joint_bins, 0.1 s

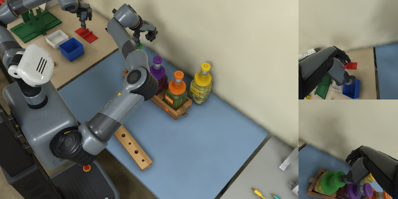R joints 116 27 -88 85 84 -76 84, 596 140 257, -2 -1 -100, 100 1 -2, 47, tips 17 15 124, 26 78 125, 6 79 125, -13 40 67. L joints 142 124 -120 120 -108 92 -118, 442 411 251, 1 0 -100, -71 -71 -1, 48, tips 17 -14 124, 26 -78 125, 6 -79 125, -13 -40 66. Torso joints 549. Base. Camera -1 -706 1207, 35 47 -81, 81 -58 1

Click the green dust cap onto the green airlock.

132 130 126 133 131 129 132 126 128 128 128 128 128 128 128 128 128 128 128 128 128 128 128 128 128 128 128 126 128 128 128 128 128 128 128 128 128 128 128 128 128 128 128 128
